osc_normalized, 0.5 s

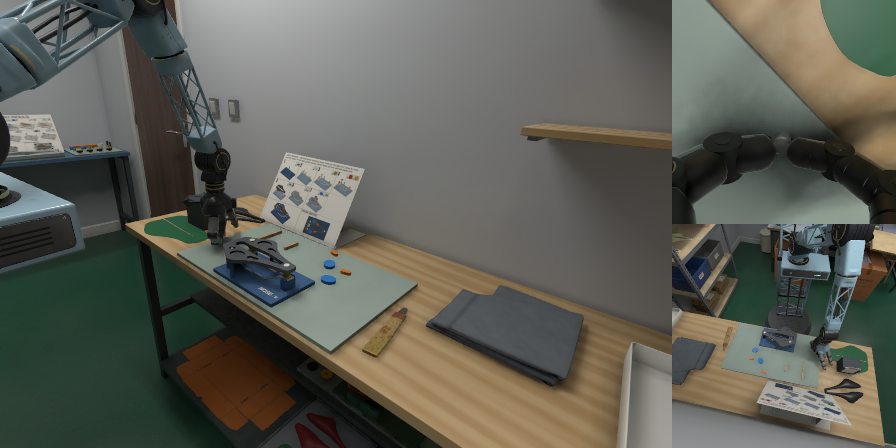R 664 183 22, -1 0 -100, 80 60 -1, 7, tips 0 -18 158, 30 124 157, 0 12 161, -30 124 157. Base. Camera -36 -726 514, 79 50 -36, 55 -84 4

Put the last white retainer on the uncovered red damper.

[-0.007, -0.009, 0.069, 0.000, 0.000, 0.000, 1.00, 0.000, 0.011, -0.008, 0.000, -0.082, 0.066, 0.000, -0.020, -0.006, 0.000, -0.071, 0.059, 0.000, 0.000, 0.000]
